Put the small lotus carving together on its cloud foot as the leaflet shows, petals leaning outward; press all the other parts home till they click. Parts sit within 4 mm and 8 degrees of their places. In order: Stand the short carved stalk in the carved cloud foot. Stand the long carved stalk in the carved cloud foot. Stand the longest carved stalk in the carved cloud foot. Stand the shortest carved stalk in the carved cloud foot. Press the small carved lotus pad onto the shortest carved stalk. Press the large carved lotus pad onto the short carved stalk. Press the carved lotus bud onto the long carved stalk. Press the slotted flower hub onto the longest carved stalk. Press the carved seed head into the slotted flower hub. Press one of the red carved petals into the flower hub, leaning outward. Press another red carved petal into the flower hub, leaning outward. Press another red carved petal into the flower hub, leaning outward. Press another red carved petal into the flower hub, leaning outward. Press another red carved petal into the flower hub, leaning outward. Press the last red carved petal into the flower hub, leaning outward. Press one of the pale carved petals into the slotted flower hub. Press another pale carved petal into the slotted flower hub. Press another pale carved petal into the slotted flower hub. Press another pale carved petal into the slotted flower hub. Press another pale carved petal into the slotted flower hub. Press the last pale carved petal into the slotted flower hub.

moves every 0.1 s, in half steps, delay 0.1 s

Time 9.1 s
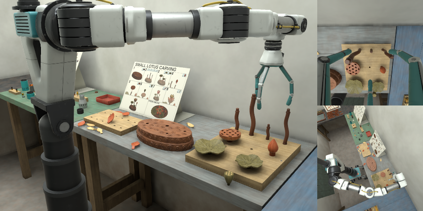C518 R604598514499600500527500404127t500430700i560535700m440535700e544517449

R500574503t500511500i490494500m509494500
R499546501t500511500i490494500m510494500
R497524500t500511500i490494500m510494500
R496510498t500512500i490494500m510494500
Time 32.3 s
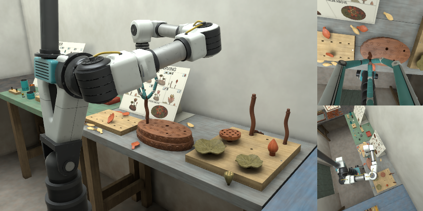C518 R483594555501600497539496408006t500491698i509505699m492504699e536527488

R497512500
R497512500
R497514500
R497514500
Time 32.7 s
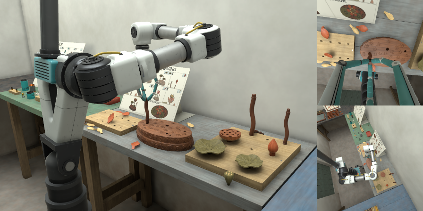C518 R483596555502600497538496408006t500491698i509505699m492504699e536529488

R497512500
R497512500
R497512500
R497514500
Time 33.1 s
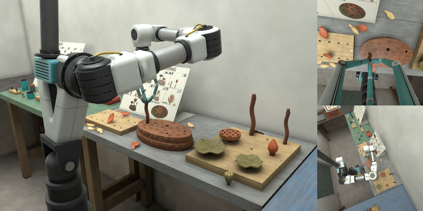C518 R483598555502600496538496408006t500491698i509505699m492504699e536530488

R499512501
R499510501
R499510501i469482483m529480483
hold
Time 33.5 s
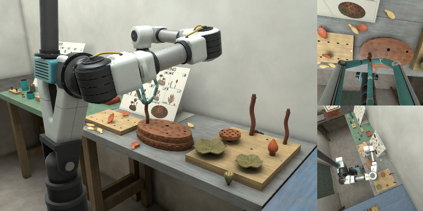C518 R483600555501600497538496408006t500491698i509505698m492504698e536531488

Rt500522492i468481482m530480483
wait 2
Rt500512496i481489492m517488492
R497504503t500501500i498499500m502499500
R497498503t500499500i501500500m499500500
R499488501t500498500i501501500m499500500
R510470496t500498500i501500500m499500500
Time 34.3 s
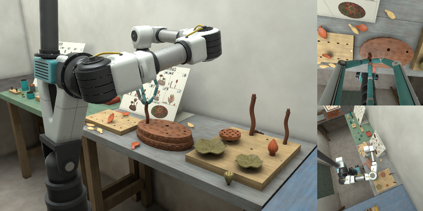C518 R483600555501600497538496408009t500489699i510506699m491506699e536531488

R527454488t500498500i502501500m499501500
R562454476501502499500t500495500i504502500m496503500
R593464463
R619478452500504500500i503502500m496502500
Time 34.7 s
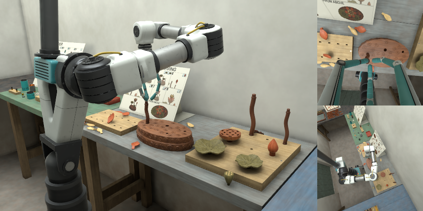C518 R487594554502600497538496408015t500486699i513507699m488507699e538528485

R635486446500504500500t500498501
R644492443500504500500
R647494444500504500500e534506392
R647494444500504500500
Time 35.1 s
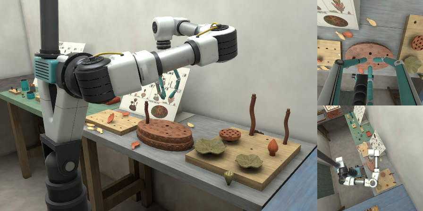C518 R508591546501600497536497407023t500482699i515509699m484509699e545529468

R647494444
R648494442501504499500
R647494441501504499500
R647494441501504499500
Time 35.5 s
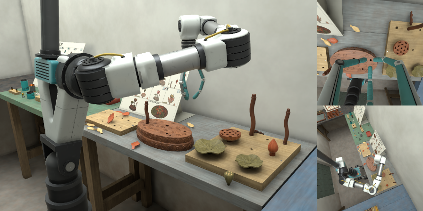C518 R533591537501600498535498406023t500482700i515509699m484509699e549531452

R647494444501504499500
R647494444
R647494444500504500500
R647494441
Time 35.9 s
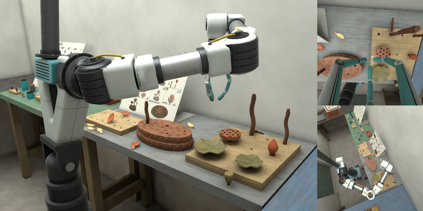C518 R557590527500600499532499405023t500482700i515509699m484509699e550533441

R647494441501504499500e501496480
R647494441501504499500
R648494442500504497500
R648494442500504497500
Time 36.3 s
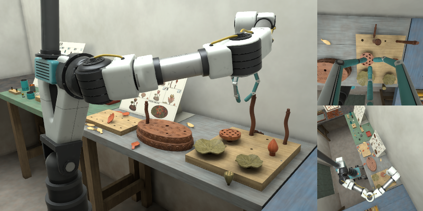C518 R582589518499600499530500405023t500482700i515509699m484509699e550533436

R644496443500504497500
R634496447501504499500
R619498452
R589504464500502497500
